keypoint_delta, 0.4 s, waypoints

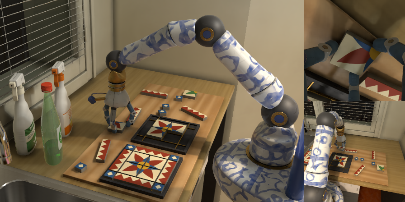R -103 697 1163, 0 100 1, 21 -1 98, 59, tips 0 -35 147, 34 19 147, -34 19 147. Base. Camera 725, 2 45 89, 100 -4 0

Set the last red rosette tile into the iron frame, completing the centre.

R500495501504499515497500484t500504499i489495497m511494497 B500500500
